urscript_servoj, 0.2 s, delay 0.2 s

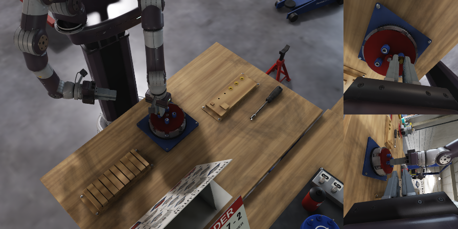R joints 53 43 80 67 -106 -76 81, 315 -179 1039, 56 81 -19, 12 15 98, 12. L joints -31 58 30 66 0 26 153, 441 -40 957, -1 1 -100, -85 -52 0, 15. Torso joints 930. Base. Camera 1194 -457 2173, -48 30 -82, 56 83 -2
servoj([0.9176, 0.7427, 1.3951, 1.1708, -1.8456, -1.3269, 1.4187]) # right
rq_move(222) # right
servoj([-0.5410, 1.0052, 0.5323, 1.1489, -0.0059, 0.4620, 2.6655]) # left
rq_move(215) # left
set_torso([0.930])
set_base([0.000, 0.000, 0.0000])

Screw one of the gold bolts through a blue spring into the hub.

servoj([-0.5410, 1.0035, 0.5336, 1.1502, -0.0067, 0.4576, 2.6848]) # left
rq_move(255) # left
set_base([0.000, 0.000, 0.0003])
